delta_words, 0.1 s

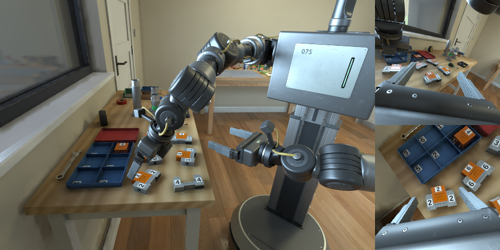R -124 373 510, -44 88 17, 37 0 93, 102. L 116 298 544, -73 6 68, 68 -3 74, 102. Camera 445, 1 43 90, 100 -3 0

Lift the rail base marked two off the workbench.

R down 5 tipaway 0 L left 31 down 24 away 22 tipnear 1 ccw 2 tipleft 1
